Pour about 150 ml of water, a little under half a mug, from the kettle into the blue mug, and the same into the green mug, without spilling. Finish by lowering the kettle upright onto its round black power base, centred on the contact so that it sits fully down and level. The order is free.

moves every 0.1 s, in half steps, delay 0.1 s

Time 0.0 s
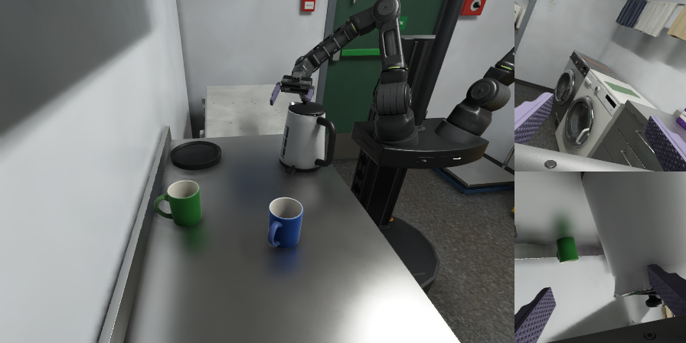C533 R525585491468529410594502467110e615517543 L740584401463507407410472534110e752512513

hold
R502494501
R503484503
R507464504504496501500e522496496
R513442504508492500460e539500504
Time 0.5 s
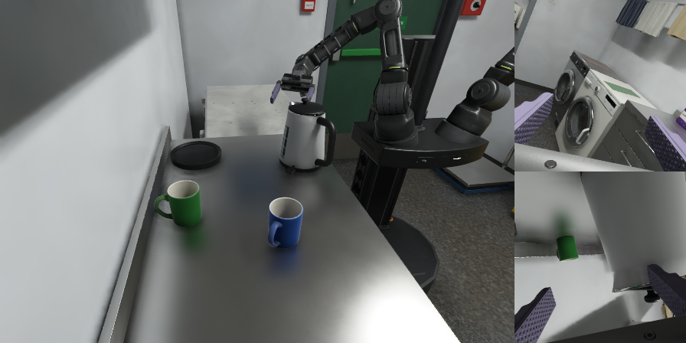C533 R526583492469530410595502468110e616516543 L740584401463507407410472534110e752512513

R521432494512486502460e541504509
R526436479518478502460e529504507
R526450464523474501500e512506508
R525466460524472503500e498508512
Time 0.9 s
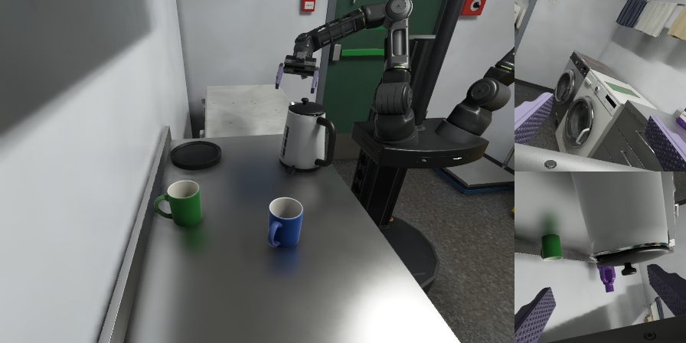C533 R530569489480540411598506480107e624516544 L740584401463507407410472534110e752512513

R524476457522472503460e486502504
R525484453522472503467e478494491
R524492451524472503500e475496492
R524496451524474503500e470494488
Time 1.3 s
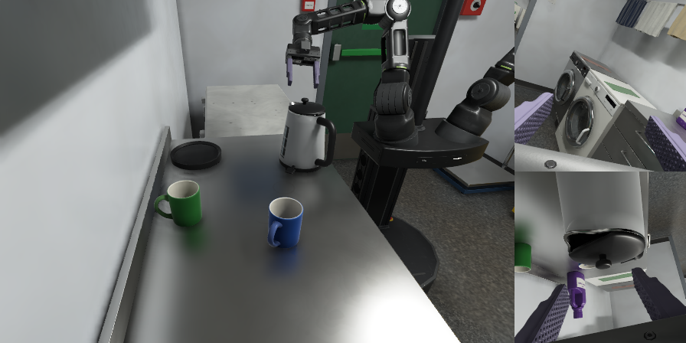C533 R536565479497556417600509503071e622516544 L740584401463507407410472534110e752512513

R524502451523474501500
R524506451523472501500
R524510449524472503500
R525514447524474503500
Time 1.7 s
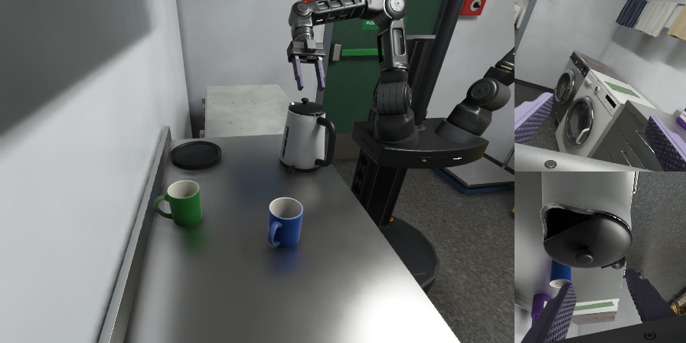C533 R541565468512571430596508525060e615514539 L740584401463507407410472534110e752512513

R525520447522474503500
R526528445522474503500e459496470
R527536448522476503500e458500474
R525542453518478502500e467498466
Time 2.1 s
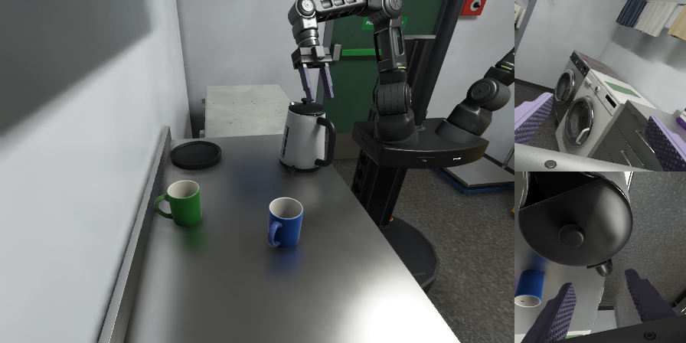C533 R547571456523582448589504545060e607511530 L740584401463507407410472534110e752512513

R519540466512484502500e478496470
R512530481506492500500
R507514492502498501500
R503504497
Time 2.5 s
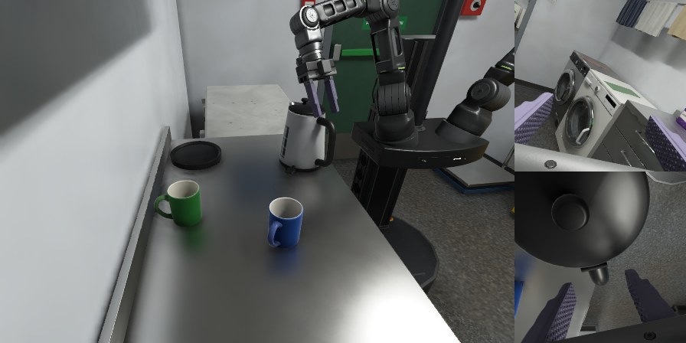C533 R550579450527586458584500554060e602511524 L740584401463507407410472534110e752512514

R502500501500500500500
hold
hold
R501502498
R503508497
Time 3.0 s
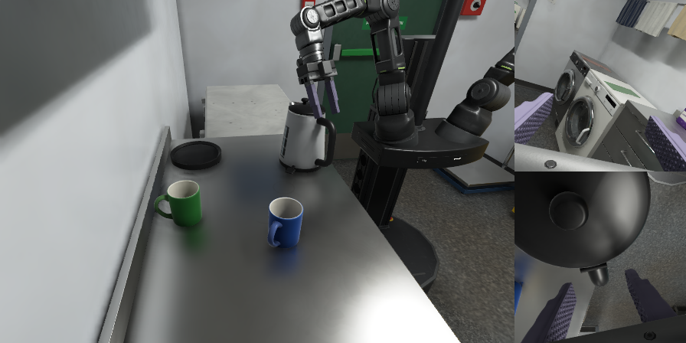C533 R550579450527587458584500554060e602511524 L740584401463507407410472534110e752512514

R507520492
R509530484
R510536480
R512538481
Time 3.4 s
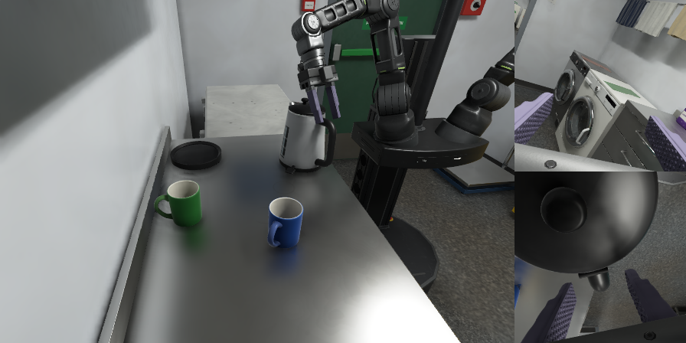C533 R551583447527587458584500554060e601511523 L740584401463507407410472534110e752512514

R511532485
R507520490
R503510497
hold
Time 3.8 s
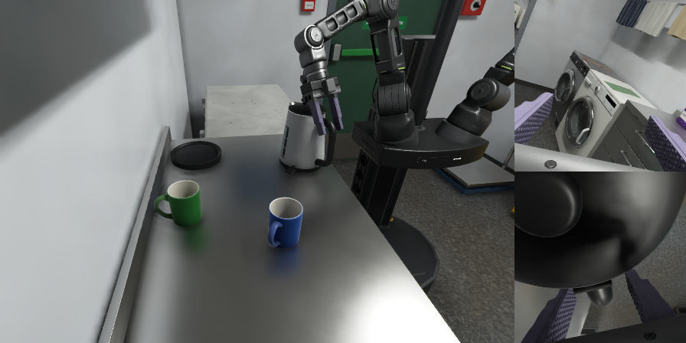C533 R554590444527587458584500554060e600510522 L740584401463507407410472534110e752512514

R500500500
R500498500500500500460
R500498500500500500460
R499500502500500500460
hold
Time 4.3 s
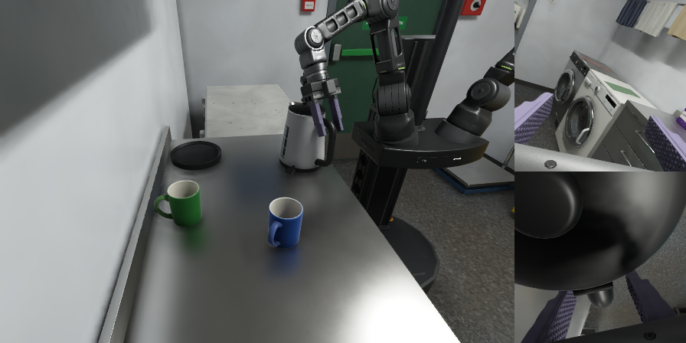C533 R554591444527587458584500554060e600510521 L740584401463507407410472534110e752512514

R502498501500500500460
R502498501500500500460
R500498500500500500461
hold
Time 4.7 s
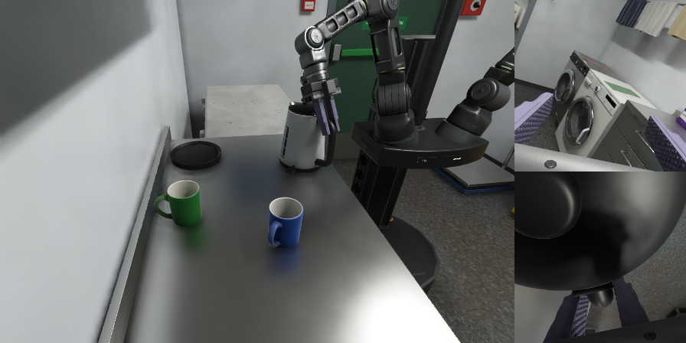C533 R554591444527587458584500554025e600510521 L740584401463507407410472534110e752512514

hold
hold
hold
R496500499500504500500
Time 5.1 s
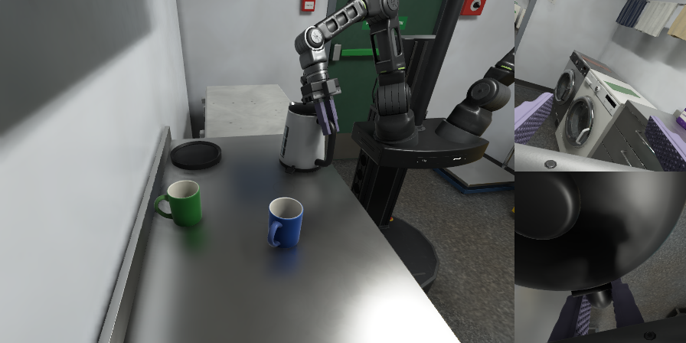C533 R554591444527587458584500554024e600510521 L740584401463507407410472534110e752512514

R491500495500508500500
R485500493500516500500
R478500491500524500500
R472500489500532500500
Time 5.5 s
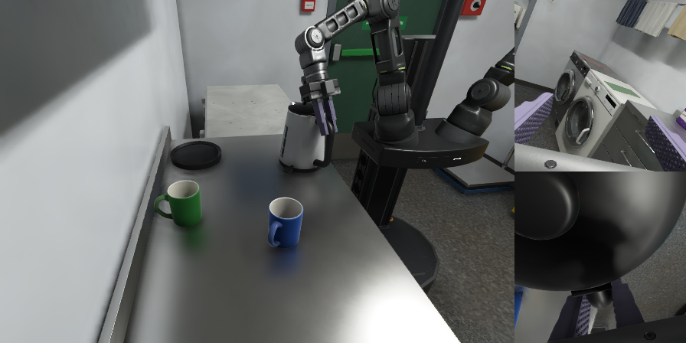C533 R551591442524587456588500547024e600510521 L740584401463507407410472534110e752512514

R468500490500536500500
R465500491502538501500
R463500492502538501500
R463500497502536501500
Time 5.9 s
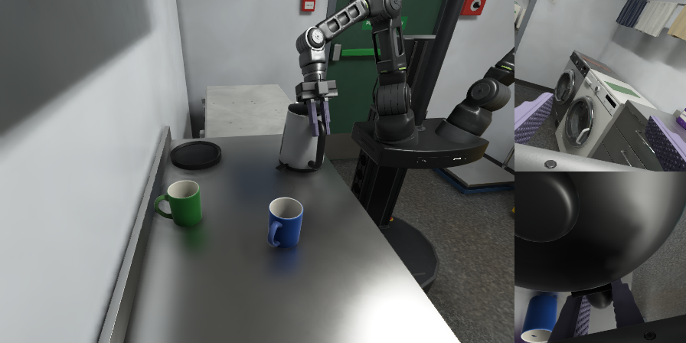C533 R544591439512586451597500523024e602510521 L740584401463507407410472534110e752512513

R465498499502536501500
R468498502502532501500
R474498502502526501500
R482500503502518501500
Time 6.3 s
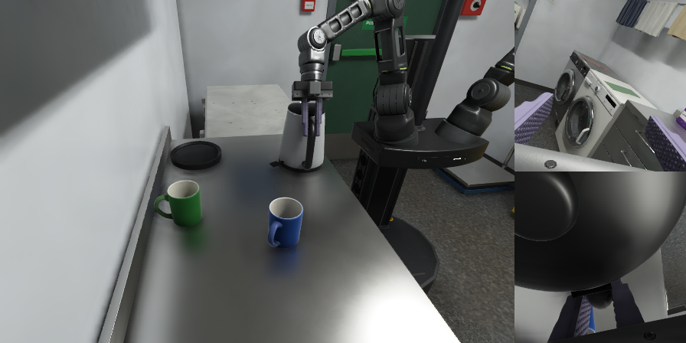C533 R537591439499587450600500498024e604509520 L740584401463507407410472534110e752512513

R491498503500512500500
R495498503
hold
hold
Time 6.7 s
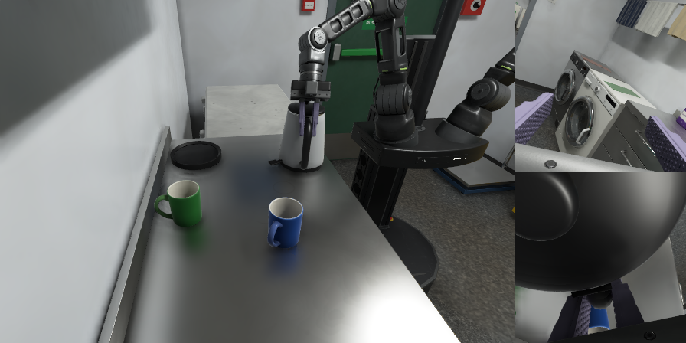C533 R535591439496586450600500491024e605509519 L740584401463507407410472534110e752512514

R502498501500500500526
hold
hold
hold
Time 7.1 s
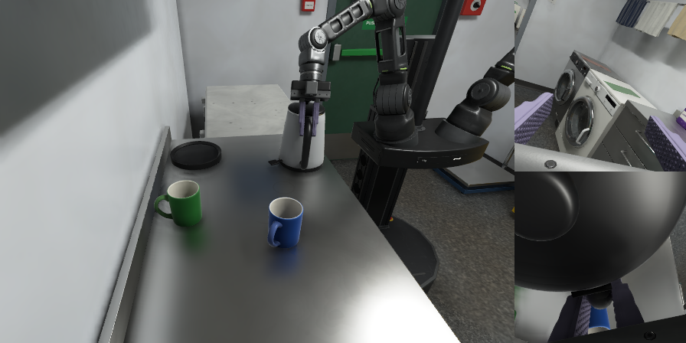C533 R535591439496586450600500491024e605509519 L740584401463507407410472534110e752512514

hold
R500500500
hold
hold
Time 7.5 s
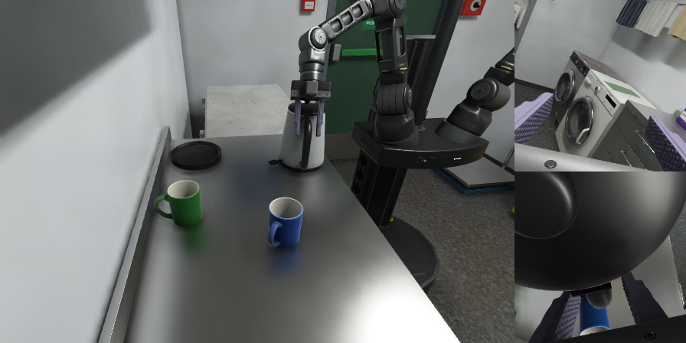C533 R535591439496586450600500491050e605509519 L740584401463507407410472534110e752512514

hold
R501494504
R501484509
R502466520501498503500
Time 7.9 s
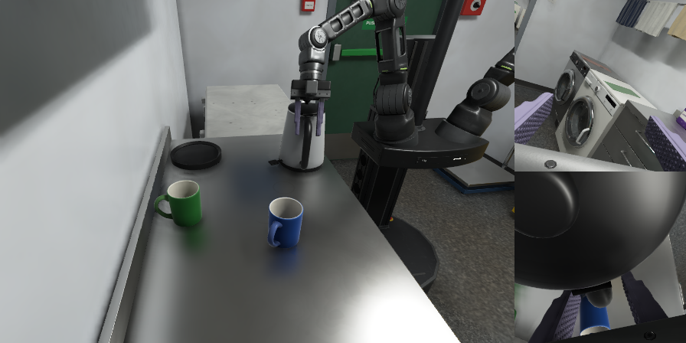C533 R535590439496586450600500491050e605509519 L740584401463507407410472534110e752512514

R506448529505494504500
R509448526515486511500
R511464512525474520500
R511480499531468527500
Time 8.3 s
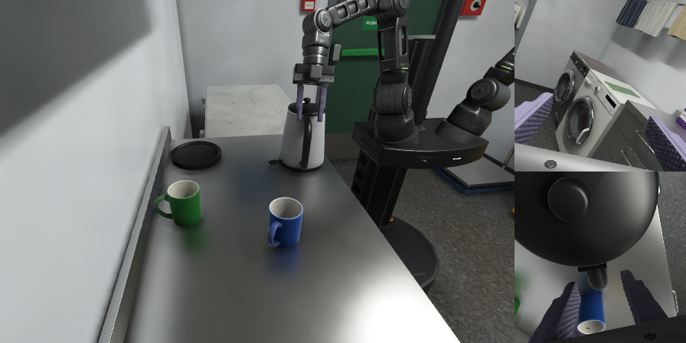C533 R536580444493590457600507499050e609508522 L740584401463507407410472534110e752512514

R510488495533466529500
R510492495533466529500
R512498495533466527500
R512506495533466527500
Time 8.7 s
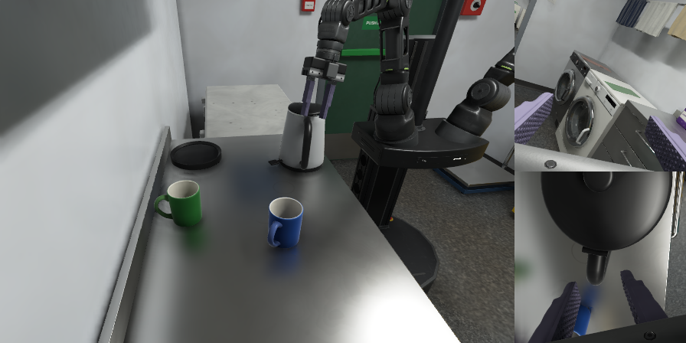C533 R539577443481596477592525529050e610508520 L740584401463507407410472534110e752512514

R510510495533466529500
R511512493533466529500
R511514493533466527500
R510516495533466527500
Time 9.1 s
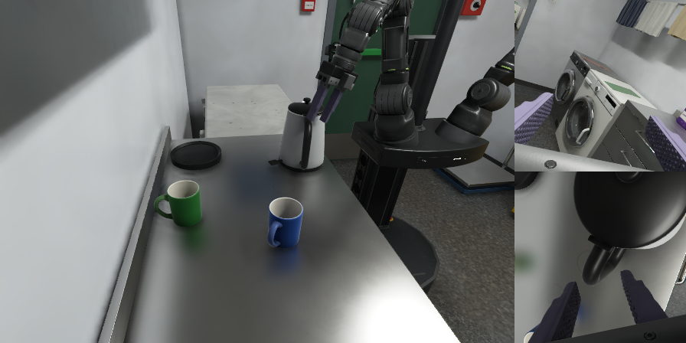C533 R541580442464593494574532559050e610507517 L740584401463507407410472533110e752512514

R511518493533466529500
R509520492531466529500
R509522492531468529500
R509524490533468529500
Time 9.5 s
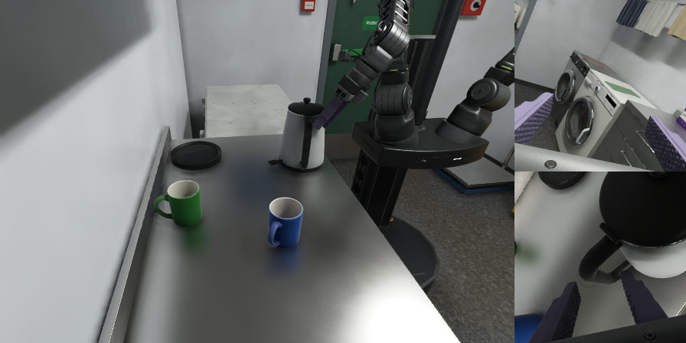C533 R543584440445583505549528583050e610507514 L740584401463507407410472533110e752512514

R507524490533466527500
R505522491530468526500
R504522493526472523500
R501518496520480517500
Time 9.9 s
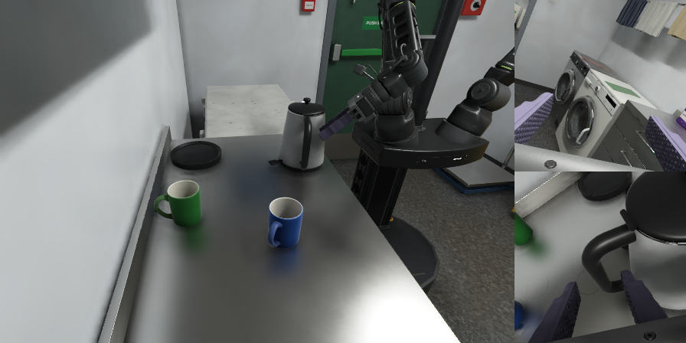C533 R545589437427568507522513597050e607507508 L740584401463507407410472534110e752512514

R499510497511488512500
R498504499506492506500
hold
hold
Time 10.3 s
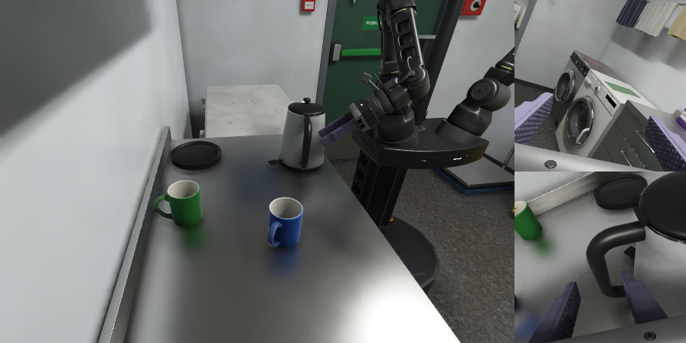C533 R544592437421561506512506599050e605507505 L740584401463507407410472534110e752512514

hold
hold
R499498502
R499498504
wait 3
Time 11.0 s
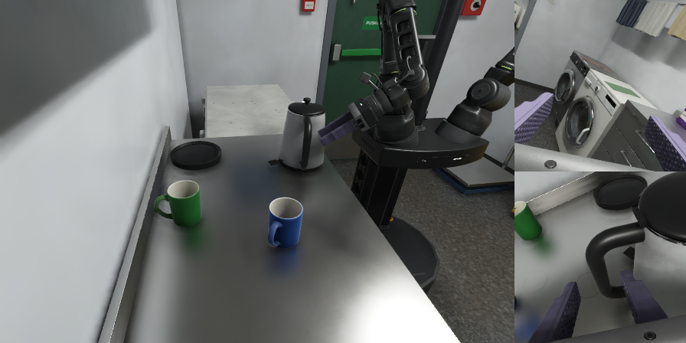C533 R544592437421562506512506599050e605507505 L740584401463507407410472534110e752512514

R493504502
R484508503
R470516503500498500500
R457524503502496501500
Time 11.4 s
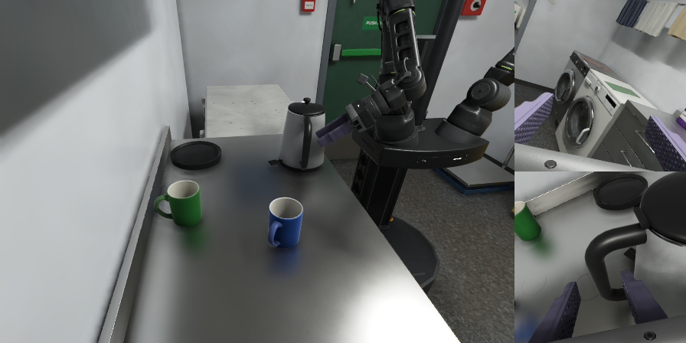C533 R542593437421562506512506599050e605507505 L740584401463507407410472534110e752512514

R452528506502496501500
R456526505500496500500
R467520504
R480510502500498500500
